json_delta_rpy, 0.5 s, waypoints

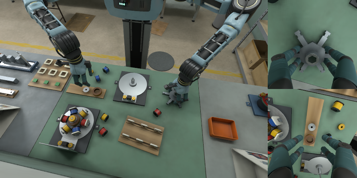R 501 -160 115, 0 0 -100, -98 -18 0, 48, tips 19 -32 131, 19 32 131, -19 32 131, -19 -32 131. L 449 309 14, 0 0 -100, -91 -40 0, 60, tips 19 38 131, 19 -38 131, -19 -39 131, -19 38 131. Base. Camera 839 146 647, -52 -9 -85, -19 98 0

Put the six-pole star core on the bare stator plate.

{"right": {"position": {"x": 0.2, "y": 0.9, "z": 0.1}, "grip": 0.44, "thumb": {"thumb_x": 0.0, "thumb_y": -0.1, "thumb_z": 0.0}, "index": {"index_x": 0.0, "index_y": 0.2, "index_z": 0.0}, "middle": {"middle_x": 0.0, "middle_y": 0.1, "middle_z": -0.1}, "ring": {"ring_x": 0.0, "ring_y": -0.1, "ring_z": 0.0}}, "left": {"position": {"x": -7.3, "y": -56.8, "z": 54.8}, "rotation": {"roll": -0.1, "pitch": 0.2, "yaw": -12.6}, "grip": 0.40, "thumb": {"thumb_x": 0.0, "thumb_y": -16.0, "thumb_z": -2.6}, "index": {"index_x": 0.0, "index_y": 26.1, "index_z": -5.0}, "middle": {"middle_x": 0.0, "middle_y": 25.9, "middle_z": -5.0}, "ring": {"ring_x": 0.0, "ring_y": -26.0, "ring_z": -5.0}}, "base": {"forward": 0.0, "left": -0.1, "turn_left": 0.0}}
